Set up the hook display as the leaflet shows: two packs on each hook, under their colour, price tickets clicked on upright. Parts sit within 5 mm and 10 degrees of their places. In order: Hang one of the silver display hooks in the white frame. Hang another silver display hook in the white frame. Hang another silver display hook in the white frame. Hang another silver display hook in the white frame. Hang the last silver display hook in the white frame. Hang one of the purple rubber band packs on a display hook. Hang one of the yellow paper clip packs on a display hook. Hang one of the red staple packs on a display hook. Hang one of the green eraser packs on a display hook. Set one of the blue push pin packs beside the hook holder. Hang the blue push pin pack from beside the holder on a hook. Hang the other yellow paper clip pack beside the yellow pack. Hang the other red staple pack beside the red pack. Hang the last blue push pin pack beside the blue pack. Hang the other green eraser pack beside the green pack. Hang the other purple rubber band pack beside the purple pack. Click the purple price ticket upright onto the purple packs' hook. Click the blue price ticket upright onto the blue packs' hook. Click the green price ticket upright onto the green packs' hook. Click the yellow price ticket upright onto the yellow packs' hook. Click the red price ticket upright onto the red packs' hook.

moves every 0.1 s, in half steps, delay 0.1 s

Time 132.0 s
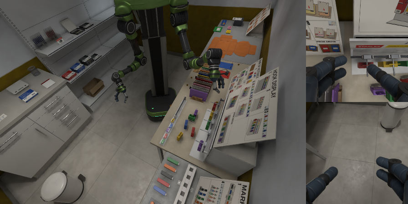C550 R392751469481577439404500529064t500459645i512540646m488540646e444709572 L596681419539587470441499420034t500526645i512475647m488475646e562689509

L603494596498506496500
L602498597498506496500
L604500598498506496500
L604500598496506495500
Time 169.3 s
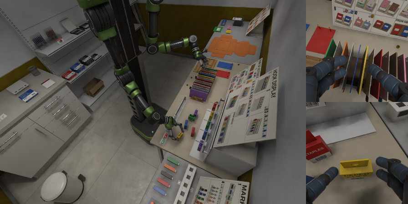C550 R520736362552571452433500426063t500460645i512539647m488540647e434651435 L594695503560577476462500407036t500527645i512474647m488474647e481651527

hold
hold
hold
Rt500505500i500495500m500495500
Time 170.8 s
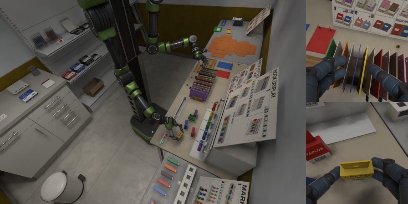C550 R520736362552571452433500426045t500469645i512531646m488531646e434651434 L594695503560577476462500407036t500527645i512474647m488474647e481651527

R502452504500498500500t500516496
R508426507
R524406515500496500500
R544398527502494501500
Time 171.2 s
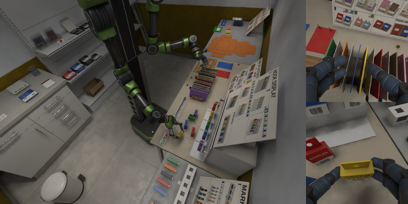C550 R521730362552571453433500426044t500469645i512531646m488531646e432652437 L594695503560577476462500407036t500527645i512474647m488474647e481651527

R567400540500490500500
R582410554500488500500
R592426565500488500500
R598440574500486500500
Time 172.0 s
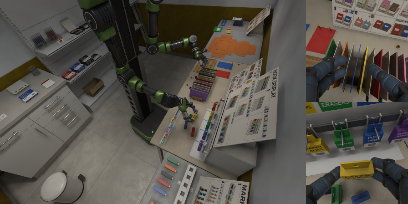C550 R547705381557572459443499418044t500469645i512531646m488531646e436652439 L594695503560577476462500407036t500527645i512474647m488474647e481651527

R584530586501486498500
R576548560501490498500
R567552529
R552546503
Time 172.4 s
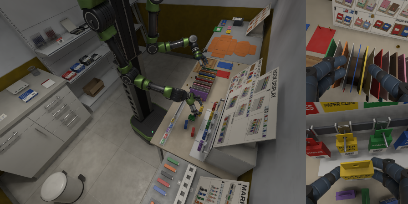C550 R562709396560571464449500414044t500469645i512531646m488531646e444650437 L594695503560577476462500407036t500527645i512474647m488474647e481651527

R533532492501498498500
hold
R502504497
hold
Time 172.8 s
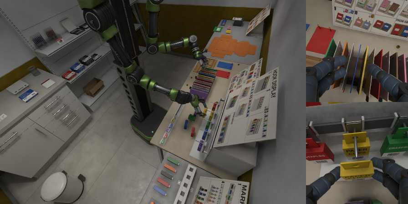C550 R570716396561571465450500414044t500469645i512531646m488531646e452648434 L594695503560577476462500407036t500527645i512474647m488474647e481651527

hold
hold
R506500494498502499500
R513500489
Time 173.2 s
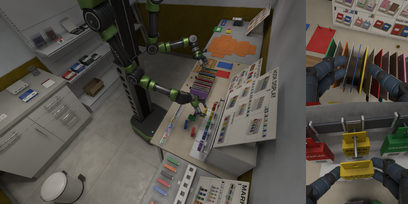C550 R570716396561571465450500413044t500469645i512531646m488531646e453647434 L594695503560577476462500407036t500527645i512474647m488474647e481651527

R520498486
R521496485
R518498485
R517500487500502500500
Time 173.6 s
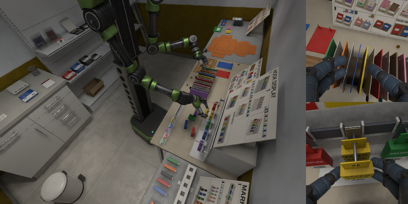C550 R573716394561571464449500414044t500469645i512531646m488531646e456646432 L594695503560577476462500407036t500527645i512474647m488474647e481651527

R510500492
hold
hold
hold
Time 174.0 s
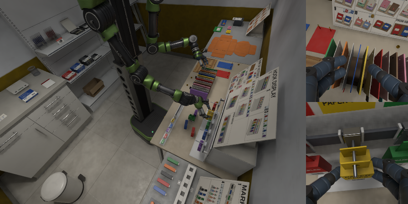C550 R575716392561571464448500414044t500469645i512531646m488531646e459645431 L594695503560577476462500407036t500527645i512474647m488474647e481651527

hold
hold
hold
Rt500508498i500493499m500493499
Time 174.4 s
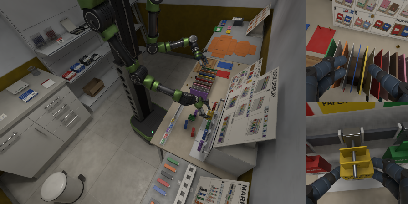C550 R575716392561571463448500414044t500469645i512531646m488531646e459645431 L594695503560577476462500407036t500527645i512474647m488474647e481651527

Rt500501500i500499500m500499500
Rt500498500i500502500m500502500
Rt500497500i500503500m500503500
Rt500497500i500504500m500504500
Rt500493500i500507500m500507500
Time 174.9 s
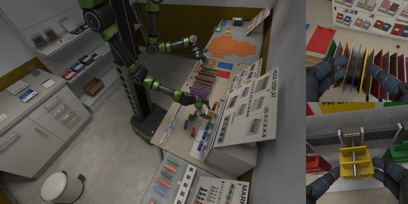C550 R575716392561571463448500414049t500467645i512533647m488533647e459645431 L594695503560577476462500407036t500527645i512474647m488474647e481651527

hold
Rt500495500
hold
hold
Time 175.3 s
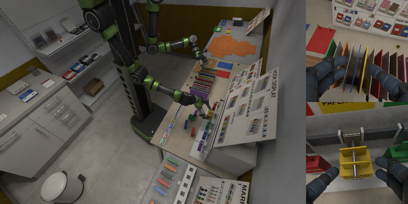C550 R575716392561571463448500414062t500460645i512539647m488539647e459645431 L594695503560577476462500407036t500527645i512474647m488474647e481651527

R491496504
R477488512
R457480525
R436470536
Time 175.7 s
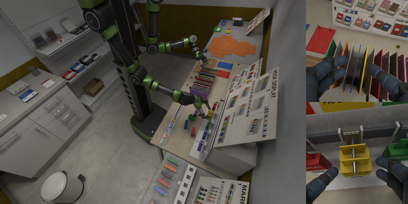C550 R573715393561571464448500414062t500460645i512539647m488539647e458645431 L594695503560577476462500407036t500527645i512474647m488474647e481651527

R418470532501498503500
R403478509501494505500
R405494475504490509500
R418514443505488510500
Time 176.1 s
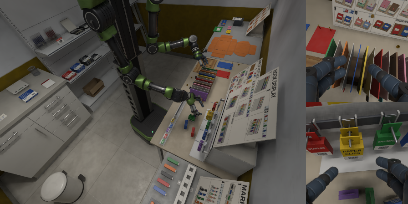C550 R560711397560572465450499413063t500460645i512539647m488540647e444650438 L594695503560577476462500407036t500527645i512474647m488474647e481651527

R433528422506486513500
R441536413508486514500
R442534414508486514500
R445532417508486514500
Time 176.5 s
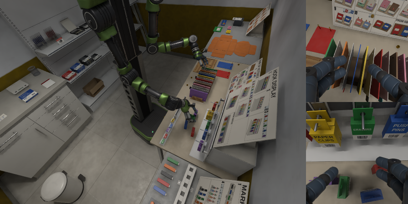C550 R548716384557577473457500410063t500460645i512539647m488540647e441650435 L594695503560577476462500407036t500527645i512474647m488474647e481651527

R449526429506488513500
R460520443503490511500
R472514462502494508500
hold
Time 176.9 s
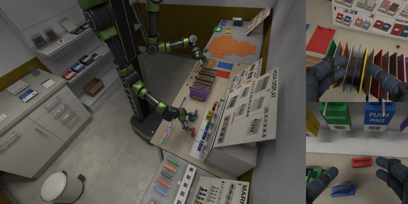C550 R540720373553582480464500407063t500460645i512539647m488540647e445648427 L594695503560577476462500407036t500527645i512474647m488474647e481651527

hold
hold
hold
hold
R508524498
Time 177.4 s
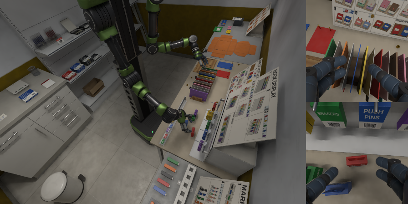C550 R539721371552583480464500407063t500460645i512539647m488540647e446647425 L594695503560577476462500407036t500527645i512474647m488474647e481651527

R516550496
R523566493
R527566491
R524552491
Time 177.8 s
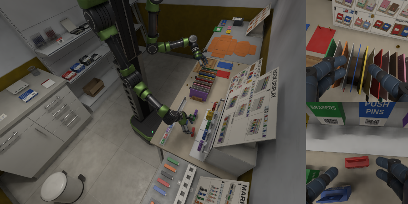C550 R541728370552583480464500407063t500460645i512539647m488540647e451645421 L594695503560577476462500407036t500527645i512474647m488474647e481651527

R519538493
R508520498
hold
R499500502
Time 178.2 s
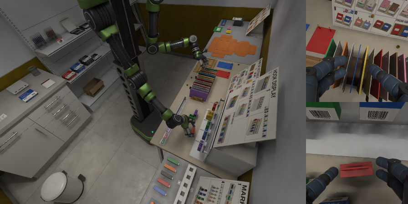C550 R545736369552583480464500407063t500460645i512539647m488540647e459640413 L594695503560577476462500407036t500527645i512474647m488474647e481651527

hold
hold
hold
Rt500505500i500495500m500495500
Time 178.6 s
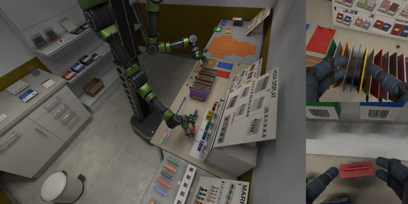C550 R545736369552583480464500407063t500460645i512539647m488540647e459639413 L594695503560577476462500407036t500527645i512474647m488474647e481651527

hold
Ri500495500m500495500
Rt500505500i500495500m500495500
Rt500505500i500495500m500495500
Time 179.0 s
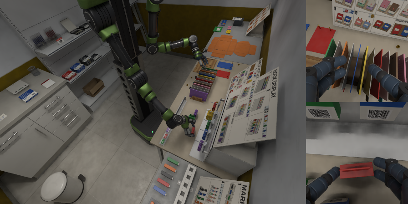C550 R545736369552583480464500407054t500464645i512535647m488535647e459639413 L594695503560577476462500407036t500527645i512474647m488474647e481651527

Ri500495500m500495500
Rt500504500i500495500m500495500
Rt500503500i500498500m500498500
Rt500509498i500494498m500494498
Rt500515496i500489497m500489497
R499490502t500517496i500488497m500488497
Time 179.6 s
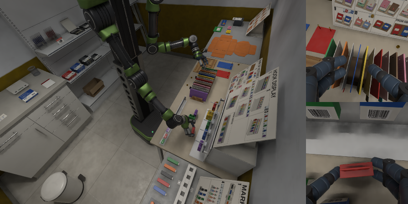C550 R545736369552583480464500407046t500468645i512531647m488531647e459639413 L594695503560577476462500407036t500527645i512474647m488474647e481651527

R499476502i500487498m500487498
R500454504t500516496
R500432507i500487497m500487497
R506412518
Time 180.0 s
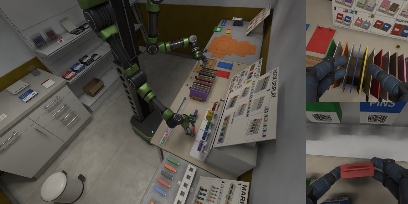C550 R545733369552583480464500407044t500469645i512531647m488531647e457641415 L594695503560577476462500407036t500527645i512474647m488474647e481651527

R514398532500504500500
R524394550500506500500
R530396563501508498500
R538408577501508498500
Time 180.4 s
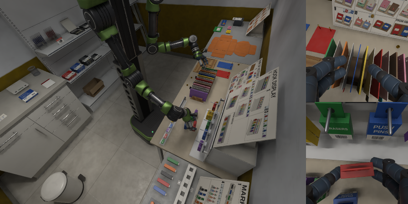C550 R548717373552583479463500407044t500469645i512531646m488531646e450646424 L594695503560577476462500407036t500527645i512474647m488474647e481651527

R544424590501508498500
R551446601500510500500
R555470610500508500500
R556492611500508500500
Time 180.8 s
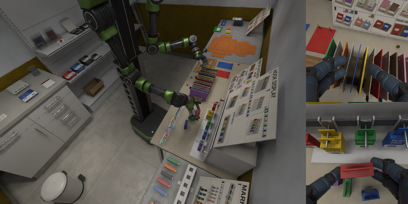C550 R555704387551583477458500409044t500469645i512531646m488531646e448649432 L594695503560577476462500407036t500527645i512474647m488474647e481651527

R555510613501508498500
R557528607499508497500
R555546599499508497500
R557556576501506498500
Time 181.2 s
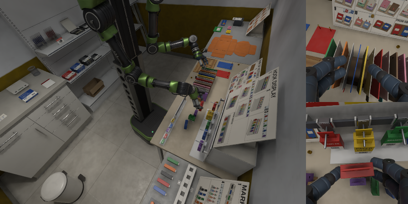C550 R565704406549583474453500412044t500469645i512531646m488531646e449649437 L594695503560577476462500407036t500527645i512474647m488474647e481651527

R561554546501506498500
R562540517
R554526495
R537514490
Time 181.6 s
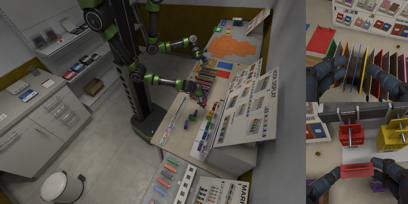C550 R576713415549583472450500413044t500469645i512531646m488531646e459646437 L594695503560577476462500407036t500527645i512474647m488474647e481651527

R518504490
L496498500
hold
hold
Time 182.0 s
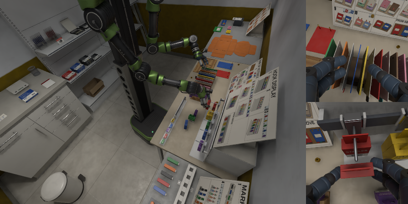C550 R581715414549583472450500413044t500469645i512531646m488531646e465643436 L594695503559577476462500407036t500527645i512474647m488474647e481651527

hold
R505500496499500502500
R512500491498502503500
R520500486
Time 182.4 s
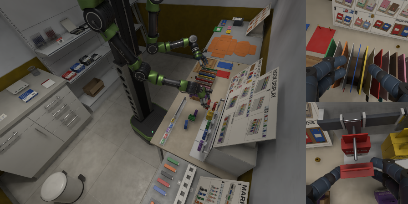C550 R581715414549583472450500413044t500469645i512531646m488531646e465643436 L594695503560577476462500407036t500527645i512474647m488474647e481651527

R520498486
R518500485
R517500487
R511500490
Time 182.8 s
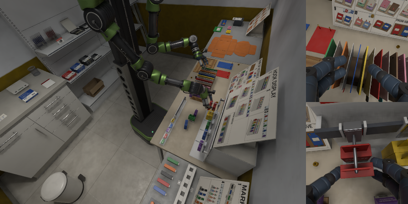C550 R584716411547583471449499414044t500469645i512531646m488531646e470640434 L594695503560577476462500407036t500527645i512474647m488474647e481651527

hold
hold
hold
hold
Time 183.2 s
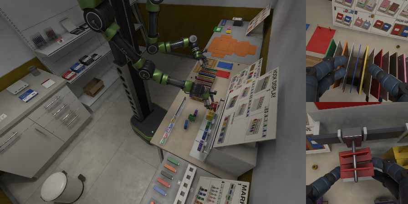C550 R586716410547583471449499414044t500469645i512531646m488531646e473638433 L594695503560577476462500407036t500527645i512474647m488474647e481651527

hold
hold
hold
hold
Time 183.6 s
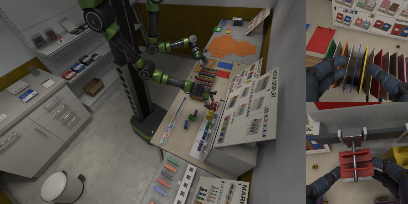C550 R586716410547583471449499414044t500469645i512531646m488531646e473638433 L594695503560577476462500407036t500527645i512474647m488474647e481651527

Rt500508499i500493499m500493499
Rt500499500i500499500m500499500
Rt500499500i500502500m500502500
Rt500498500i500503500m500503500
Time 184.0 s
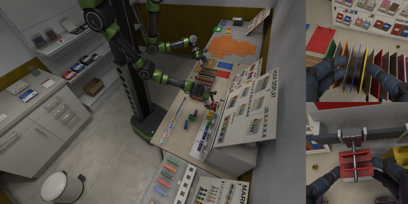C550 R586716410547583471449499414046t500468645i512531647m488531647e473638433 L594695503560577476462500407036t500527645i512474647m488474647e481651527

Rt500497500i500504500m500504500
Rt500492500i500508500m500507500
Ri500507500
Ri500505500
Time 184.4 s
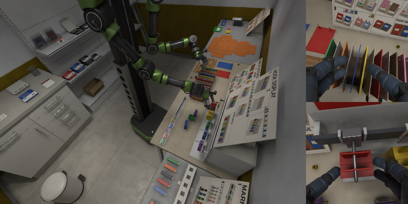C550 R586716410547583471449499414057t500463645i512537647m488537647e473638433 L594695503560577476462500407036t500527645i512474647m488474647e481651527

hold
hold
R488494504
R474486512
R452478525
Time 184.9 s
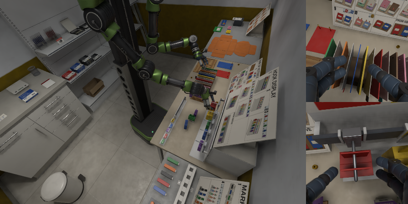C550 R586715410547583471449499414063t500459645i512540647m488539647e472639433 L594695503560577476462500407036t500527645i512474647m488474647e481651527

R431468537
R408466533498498499500
R388468514498496496500
R378480482498492492500
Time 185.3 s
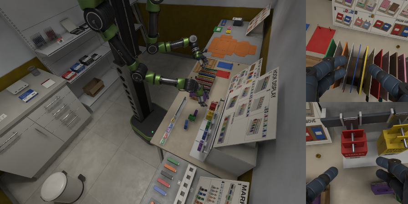C550 R574711416548583471450499413063t500459645i512540647m488539647e459646438 L594695503560577476462500407036t500527645i512474647m488474647e481651527

R377494451496490488500
R381504430496488488500
R384510421494488487500
R387516420494488487500
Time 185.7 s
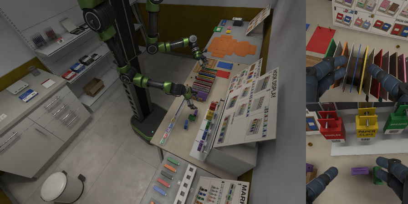C550 R554709408554579473455500411063t500459645i512540647m488539647e439651441 L594695503560577476462500407036t500527645i512474647m488474647e481651527

R392526423494488487500
R400536430496488488500
R410544436495488490500
R424546447496490491500
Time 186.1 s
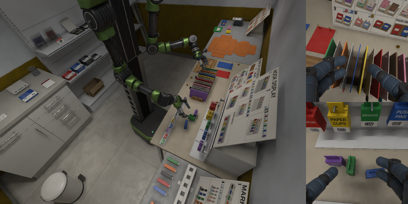C550 R536714395562574475462501407063t500459645i512540647m488539647e429652444 L594695503560577476462500407036t500527645i512474647m488474647e481651527

R441542459497494493500
R462530474498496496500
R479516488
hold
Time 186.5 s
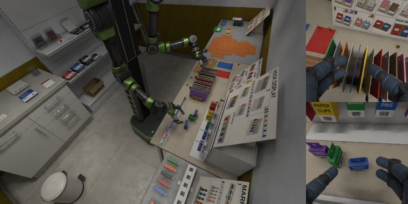C550 R527720389566571476466500406063t500459645i512540647m488539647e427652444 L594695503560577476462500407036t500527645i512474647m488474647e481651527

hold
R497498501
hold
R500502500
R509526496
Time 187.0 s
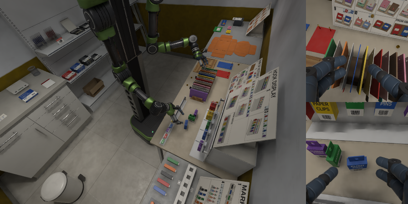C550 R527721388566571476466500406063t500459645i512540647m488539647e427652444 L594695503560577476462500407036t500527645i512474647m488474647e481651527

R520552494
R531568491
R537568490499502497500
R534554490
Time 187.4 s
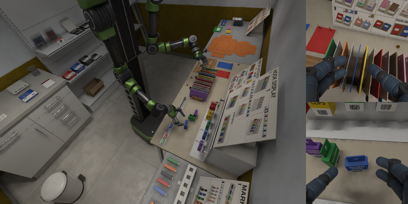C550 R529728387566571476466500406063t500459645i512540647m488539647e431652440 L594695503560577476462500407036t500527645i512474647m488474647e481651527

R526538492
R515518495500500500500
hold
R500500500
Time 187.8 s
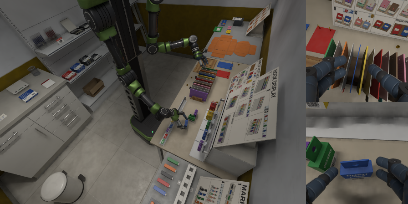C550 R535736386567570476465500406063t500459645i512540647m488539647e438651434 L594695503560577476462500407036t500527645i512474647m488474647e481651527

hold
hold
hold
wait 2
R500500500
